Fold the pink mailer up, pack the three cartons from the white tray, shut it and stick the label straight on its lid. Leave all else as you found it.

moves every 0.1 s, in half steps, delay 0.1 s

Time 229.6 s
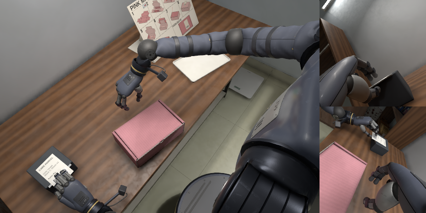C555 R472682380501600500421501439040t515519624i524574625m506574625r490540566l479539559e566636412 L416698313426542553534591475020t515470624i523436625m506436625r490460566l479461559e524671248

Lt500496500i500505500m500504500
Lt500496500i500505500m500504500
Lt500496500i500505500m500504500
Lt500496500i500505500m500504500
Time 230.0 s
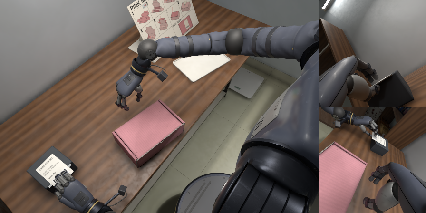C555 R472682380501600500421501439040t515519624i524574625m506574625r490540566l479539559e566636412 L416698313426542553534591475010t515466624i523442625m506441625r490460566l479461559e524671248

Lt500496500i500505500m500505500
Lt500496500i500505500m500505500
Lt500496500m500505500
Lt500499500i500502499m501500500
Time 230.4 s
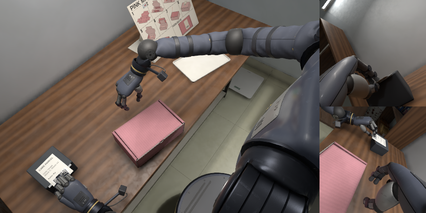C555 R472682380501600500421501439040t515519624i524574625m506574625r490540566l479539559e566636412 L416698313426542553534591475001t515462625i524447626m506446625r490460566l479461559e524671248

Lt502482493i498509496m500507496r500499499l500499499
Lt504466482i495517491m499514490r500500497l501499498
Lt506457472i493523487m498520486l501499497
L500502500t506459473m498519487r500500497
